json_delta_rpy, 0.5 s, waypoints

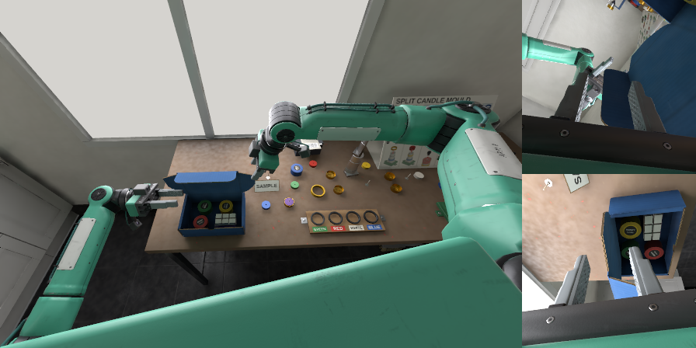R 519 -82 223, 18 31 -93, -98 17 -13, 45. L 500 170 169, -17 -98 0, 90 -16 -41, 46. Base. Head -12 52. Camera 128 -16 708, 60 -13 -79, -21 -98 0

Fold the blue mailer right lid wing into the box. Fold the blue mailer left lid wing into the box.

{"right": {"position": {"x": 0.1, "y": 1.2, "z": -0.2}, "rotation": {"roll": -0.1, "pitch": 0.0, "yaw": -0.1}}, "left": {"position": {"x": 24.4, "y": 33.3, "z": 17.9}, "rotation": {"roll": 10.9, "pitch": -8.6, "yaw": -3.3}}, "base": {"forward": 0.0, "left": -0.3, "turn_left": 0.0}, "head": {"pan": 0.1, "tilt": 0.0}}
